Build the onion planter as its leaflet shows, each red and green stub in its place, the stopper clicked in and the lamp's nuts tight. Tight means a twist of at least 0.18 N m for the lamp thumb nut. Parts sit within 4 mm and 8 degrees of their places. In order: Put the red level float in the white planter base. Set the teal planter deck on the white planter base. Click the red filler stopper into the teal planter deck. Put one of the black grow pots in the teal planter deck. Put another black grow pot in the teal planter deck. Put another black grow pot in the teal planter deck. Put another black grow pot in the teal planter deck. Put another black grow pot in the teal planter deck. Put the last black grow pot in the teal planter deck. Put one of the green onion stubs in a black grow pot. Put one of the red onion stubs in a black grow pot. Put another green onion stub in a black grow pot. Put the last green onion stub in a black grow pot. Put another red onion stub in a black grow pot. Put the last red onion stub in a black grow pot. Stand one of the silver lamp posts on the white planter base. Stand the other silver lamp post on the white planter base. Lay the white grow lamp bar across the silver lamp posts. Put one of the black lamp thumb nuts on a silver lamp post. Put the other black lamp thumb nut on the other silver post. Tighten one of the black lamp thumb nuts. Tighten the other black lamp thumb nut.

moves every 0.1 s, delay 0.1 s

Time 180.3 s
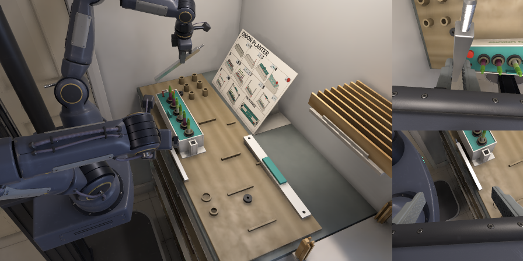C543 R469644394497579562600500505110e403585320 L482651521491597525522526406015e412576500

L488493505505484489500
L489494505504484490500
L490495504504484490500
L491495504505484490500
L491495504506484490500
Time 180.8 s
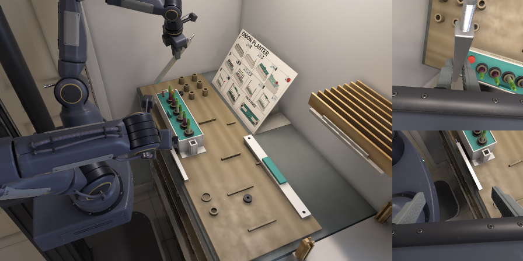C543 R469644394497579562600500505110e403585320 L476648524501595531554525420015e402572498

L490495504506484490500
L491496503506484491500
L491496503506484491500
L491496503507484492500
L491497503508483492500
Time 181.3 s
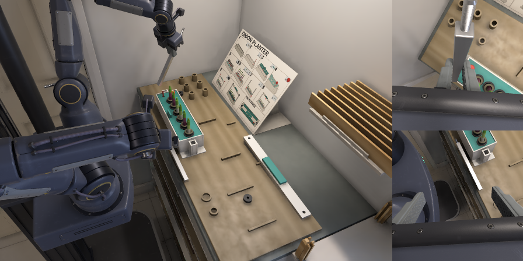C543 R469644394497579562600500505110e403585320 L472646526507590542578521442015e394570495

L492497502507483492500
L492497502507483492500
L492498502507484493500
L493499501508483493500
L493499500508483493500
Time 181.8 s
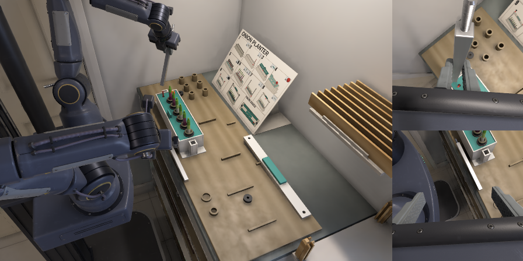C543 R469644394497579562600500505110e403585320 L468645527504583556594515471015e393569493

L493499499507483494500
L492499499507483495500
L493500499507482496500
L493502498507482497500
L494503498507481497500e520504502
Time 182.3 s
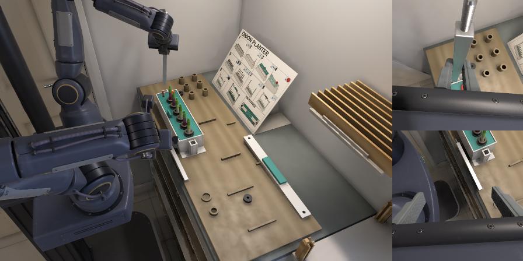C543 R469644394497579562600500505110e403585320 L465645527492575566600507503015e397569493

L494505497507481497500
L494508497506482498500
L495512496505485498500
L496515497503489498500
L497513498501494499500
